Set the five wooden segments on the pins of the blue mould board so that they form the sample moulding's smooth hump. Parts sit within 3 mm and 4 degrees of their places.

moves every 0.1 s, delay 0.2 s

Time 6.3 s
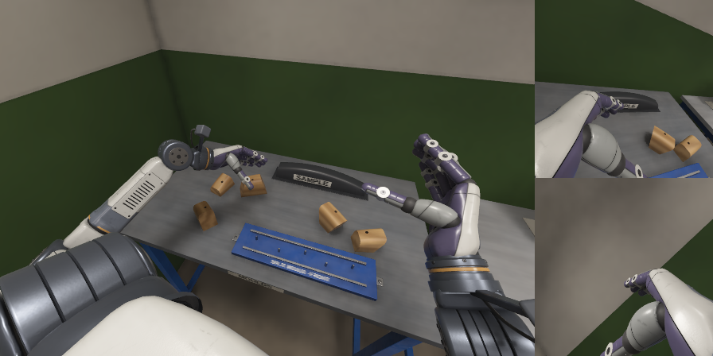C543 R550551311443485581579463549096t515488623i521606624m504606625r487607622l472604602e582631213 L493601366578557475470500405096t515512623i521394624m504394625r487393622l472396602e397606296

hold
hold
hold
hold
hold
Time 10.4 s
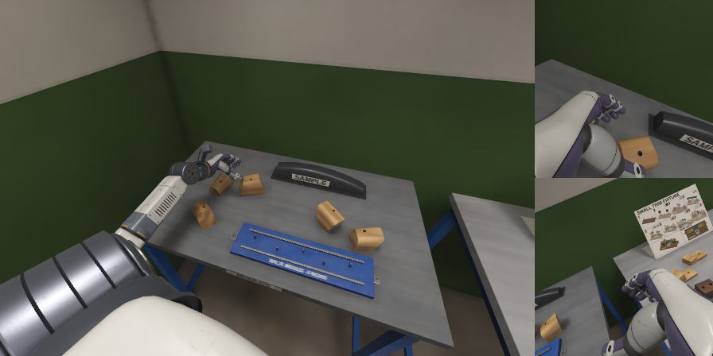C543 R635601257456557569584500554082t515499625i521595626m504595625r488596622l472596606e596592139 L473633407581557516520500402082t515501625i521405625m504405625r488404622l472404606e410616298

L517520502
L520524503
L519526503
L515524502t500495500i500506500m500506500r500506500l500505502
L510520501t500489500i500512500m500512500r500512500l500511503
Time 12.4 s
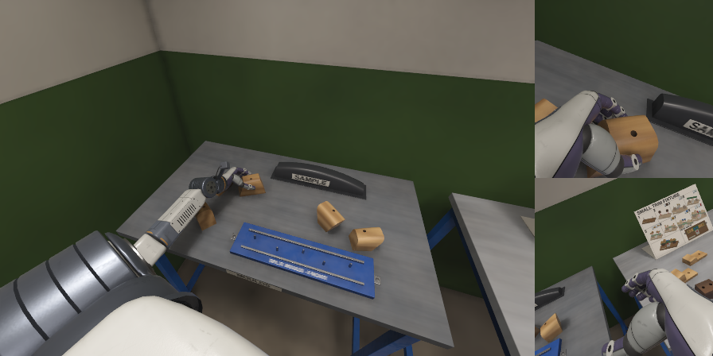C543 R635601257456557569584500554082t515499625i521595626m504595625r488596622l472596606e596592139 L484648407580558516519500402051t516488625i521422625m503422625r487422622l472423609e418622299

L519477453501511499500m500503499
L521483448500513500500t500482498i500509499m500504499r500502500
L521488447500513500500t501475496i500512498m500506499
L521491446500513500500t501474496r500503499
L521493445500513499500i500513498m500507499
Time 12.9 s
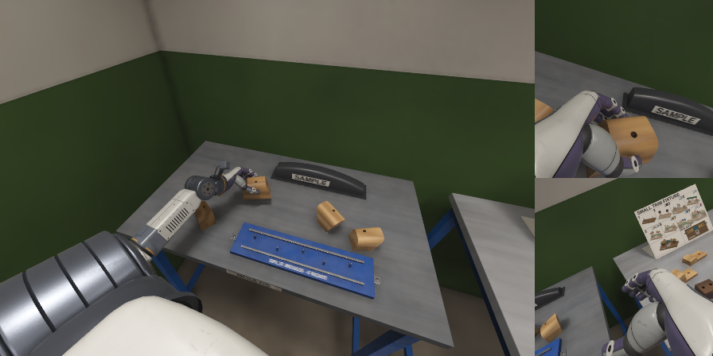C543 R635601257456557569584500554082t515499625i521595626m504595625r488596622l472596606e596592139 L492638387581558502502500400051t515489625i521423626m504422625r487422622l472422609e410620290

L521494446500513499500t501476496i500512498
L520497445500512500500t501477496
L520499446500512500500t501478497i500511498m501506499r501502500
L518502449500511500500t501479497
L516504456500510499500
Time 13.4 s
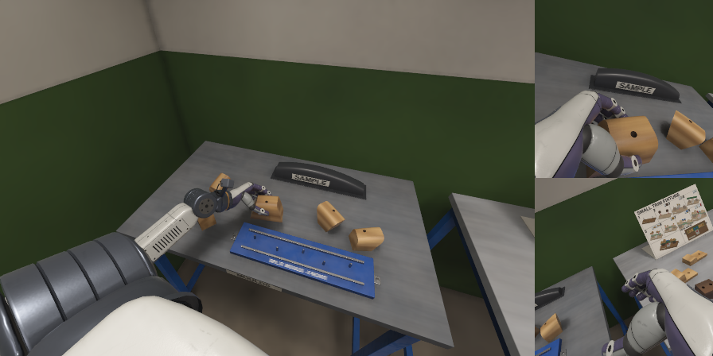C543 R635601257456557569584500554082t515499625i521595626m504595625r488596622l472596606e596592139 L502636359580558486482501402051t515488624i521423626m504422625r487422621l472422609e404619279

L512506464500508499500t501480497i500510498r500502500
L508506475500505500500
L505508484500503500500
L503507491500502500500t501477497i500511499m500506499
hold
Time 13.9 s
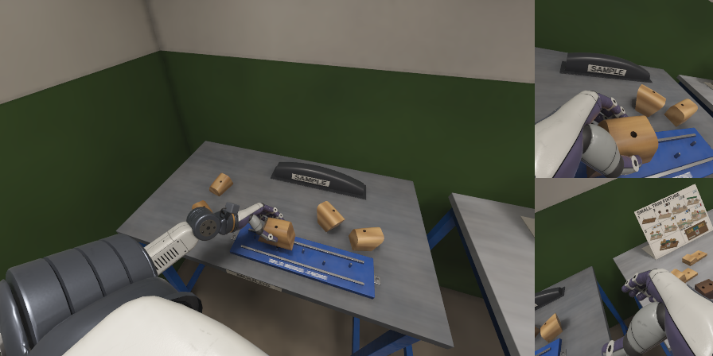C543 R635601257456557569584500554082t515499625i521595626m504595625r488596622l472596606e596592139 L508638341578558476469501405051t515488624i521423625m504422625r488422622l472422609e403618273

L500501499
hold
Lt501479497
hold
L500502500499500499500t501481497i500510498
L501504501
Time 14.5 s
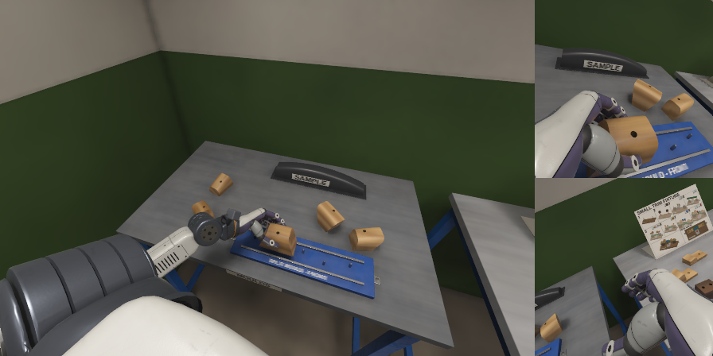C543 R635601257456557569584500554082t515499625i521595626m504595625r488596622l472596606e596592139 L509640339578558474468501405051t515488625i521423626m504422626r488422622l472422609e402618272

L501506501
L500506501t501479497
L500506500t501477497i500511499
L500506500i500512498
L500507500
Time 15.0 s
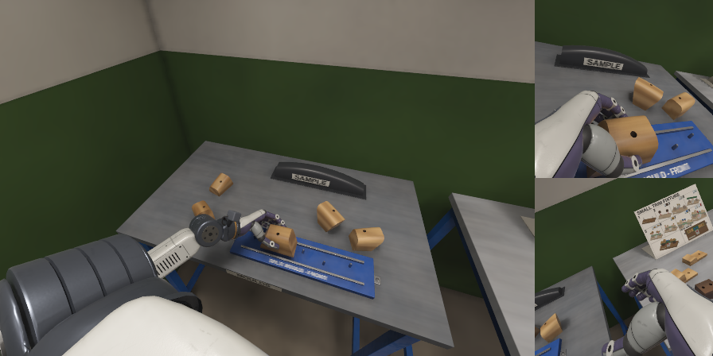C543 R635601257456557569584500554082t515499625i521595626m504595625r488596622l472596606e596592139 L509642339578557474468501405051t515488624i521423625m504422626r488422622l472422609e403618273

L500508500
L500507500
L500506500t501479497i500511499
L499505500
L499504499
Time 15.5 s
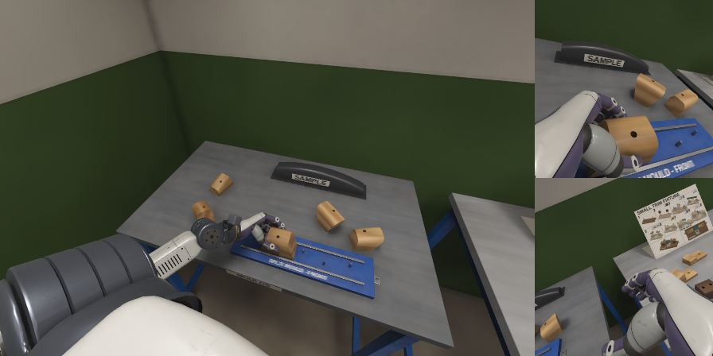C543 R635601257456557569584500554082t515499625i521595626m504595625r488596622l472596606e596592139 L509646339578557474468501405051t515488625i521423625m504422626r488422622l472422609e403619272

Lt501480497i500510498
Lt501481497
Lt501482498m500505499
Lt501481498
L500500500t501478497i500511499m500506499
L500501500t500489499i500506499m500503499r500501500
Lt500501500i499500500m500501500r500501500l499500500
Lt500502500i500498500m500498500r500498500l500498500
Lt500504500i500496500m500496500r500495500l500495500
Lt500506500i500491500m500490500r500491500l500489500
Lt500504500m500492500l501493500
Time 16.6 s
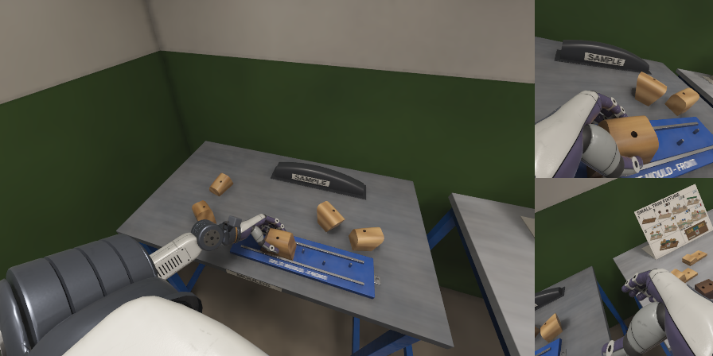C543 R635601257456557569584500554082t515499625i521595626m504595625r488596622l472596606e596592139 L509647339578557474468501405054t516491624i521421626m504422626r488422622l472422609e403619273

Lt500501500i500496500m500496500l501497500
Lt500498500l501499500
Ll500499500
Ll500499500
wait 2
L500490500t500508500i500492500m500492500r500491500l499492497
L500481501l499493498
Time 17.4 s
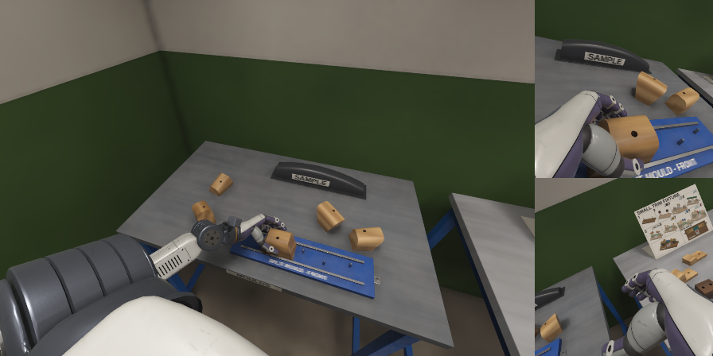C543 R635601257456557569584500554082t515499625i521595626m504595625r488596622l472596606e596592139 L509647339578557474468501405065t515493625i521413626m504413626r488413622l473411609e403619272

L497473506501503502500
L493473511502507506500l500499499
L488477518504512509500i500499500
L485485522505514511500
L483490523506515512500
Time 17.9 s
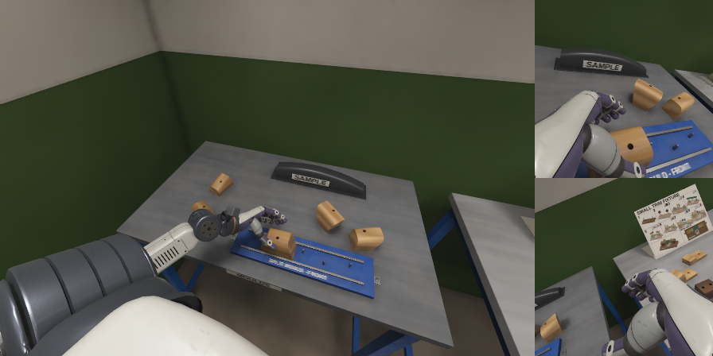C543 R634601257456557569584500554082t515499625i521595626m504595625r488596622l472596606e596592139 L508639341575560472464501407081t515501625i521405626m504405626r488404622l472405607e400616278

L484492522507515512500
L484493521508516512500
L484494521508516512500
L484495521509515511500
L484496521510515510500
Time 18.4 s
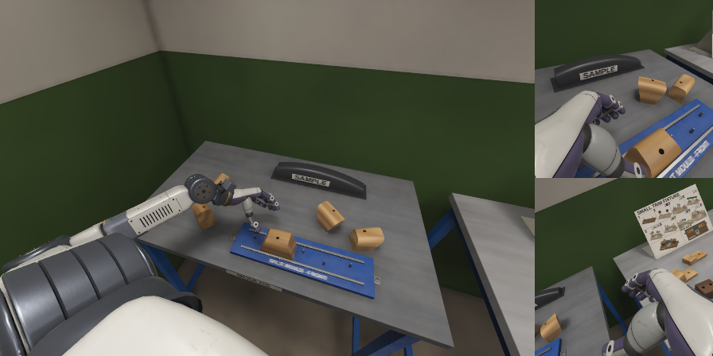C543 R635601257456557569584500554082t515499625i521595626m504595625r488596622l472596606e596592139 L498633352550578462439501421082t515501624i521405626m504405626r488404622l473407608e395599301

L484497520510515510500
L484496520510515510500
L483496520511515509500
L483497519512516508500
L483498518512516508500
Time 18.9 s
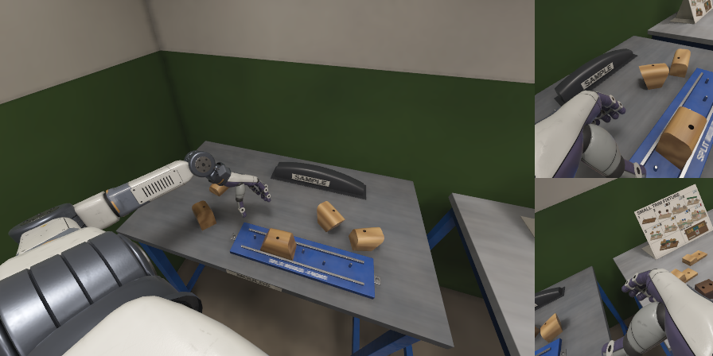C543 R635601257456557569584500554082t515499625i521595626m504595625r488596622l472596606e596592139 L489632363526591467421500439082t515501624i521405626m504405626r488404622l473407608e396590312

L483498518512515507500
L483498519513515506500
L483499518513515506500
L483500517513515505500
L483500517513515504500
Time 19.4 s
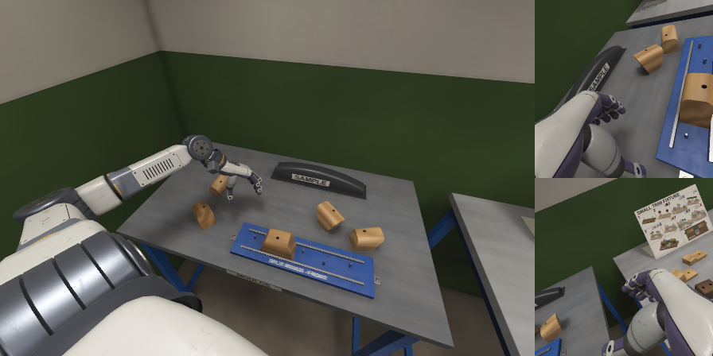C543 R635601257456557569584500554082t515499625i521595626m504595625r488596622l472596606e596592139 L480631373508598483407501463082t515501624i521405626m504405626r488404622l473407608e397586316

L482500517514515503500
L482500517514515503500
L482500517514516503500
L482500517514516502500
L481501517514515500500
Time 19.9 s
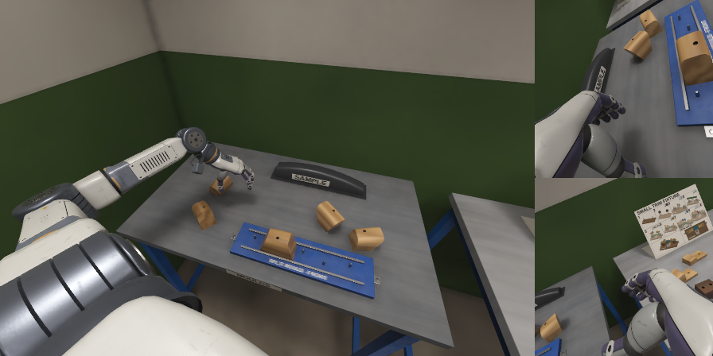C543 R635601257456557569584500554082t515499625i521595626m504595625r488596622l472596606e596592139 L472631381501600503401501485082t515501624i521405626m504405626r488404622l473407608e397585316

L481502516514515500500
L480502516514515499500
L481502516514515499500
L480504517514515498500
L481504517514516497500
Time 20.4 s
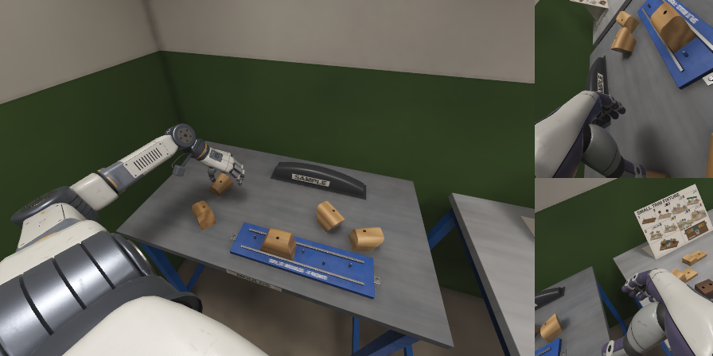C543 R635601257456557569584500554082t515499625i521595626m504595625r488596622l472596606e596592139 L463631390504596526401501512082t515501624i521405626m504405626r488404622l473407608e396587315

L480505516513516496500
L480505516513515495500
L480506515513514495500
L482507515512514495500
L485507512510512496500
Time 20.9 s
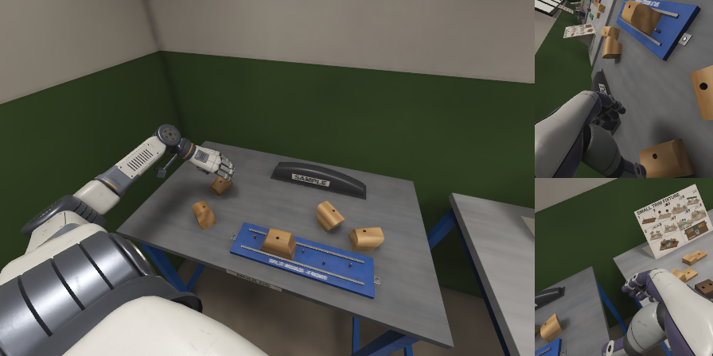C543 R635601257456557569584500554082t515499625i521595626m504595625r488596622l472596606e596592139 L453633400521586546408501540082t515501624i521405626m504405626r488404622l473407608e399593314

L489508509507509497500
L492508506505506498500
L495508505503504498500
L497506502
hold
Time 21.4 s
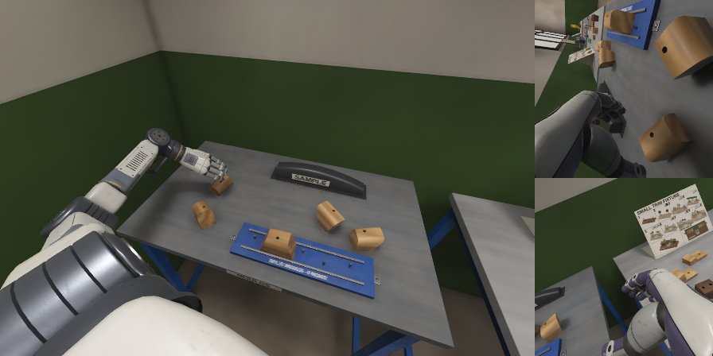C543 R635601257456557569584500554082t515499625i521595626m504595625r488596622l472596606e596592139 L447637405535578553416500555082t515501624i521405626m504405626r488404622l473407608e404596316

hold
hold
L503509505
L506519510501500500500
L510529514
L510533514501500501500t500494500i500505500m500506500r500506500l499506501
